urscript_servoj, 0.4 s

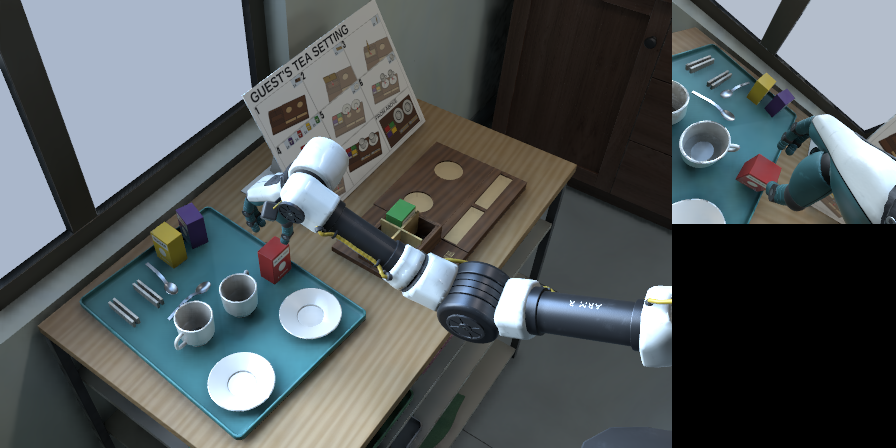R joints 73 15 58 -1 -83 13, 722 -411 121, 0 0 -100, 91 -42 0, 44, tips 15 18 124, 23 76 126, 7 77 125, -10 40 65, -21 39 59. Torso joints 178. Base. Camera 414 423 1061, 15 -67 -72, -98 -21 -1
servoj([1.2720, 0.2697, 1.0142, -0.0104, -1.4557, 0.2322])
rq_move(138)
set_thumb([0.015, 0.018, 0.124])
set_index([0.023, 0.076, 0.126])
set_middle([0.007, 0.077, 0.125])
set_ring([-0.010, 0.040, 0.065])
set_little([-0.021, 0.039, 0.059])
set_torso([0.178])
set_base([0.000, 0.000, 0.0000])

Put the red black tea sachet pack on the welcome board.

servoj([1.2184, 0.2708, 0.9992, -0.0033, -1.3895, 0.2436])
rq_move(129)
set_thumb([0.015, 0.016, 0.125])
set_index([0.023, 0.078, 0.126])
set_middle([0.007, 0.078, 0.125])
set_ring([-0.010, 0.040, 0.067])
set_little([-0.021, 0.039, 0.060])
set_base([0.000, 0.000, -0.0001])
